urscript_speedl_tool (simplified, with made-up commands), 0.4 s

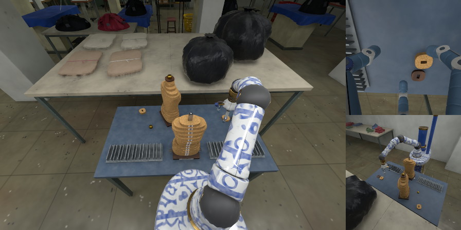R 361 682 594, 0 100 0, 42 0 91, 85, tips 0 -51 147, 44 25 146, -44 25 147. Base. Head -7 49. Camera 808, 0 75 66, 100 0 0

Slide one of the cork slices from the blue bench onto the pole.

speedl(in_tool([0.000, 0.000, 0.000, 0.00, 0.00, 0.00]), a=5)
rq_move(102)
set_thumb([0.000, 0.000, 0.000])
set_index([0.000, 0.000, 0.000])
set_middle([0.000, 0.000, 0.000])
set_base([0.027, -0.095, -0.001])
set_head([0.00, 0.00])
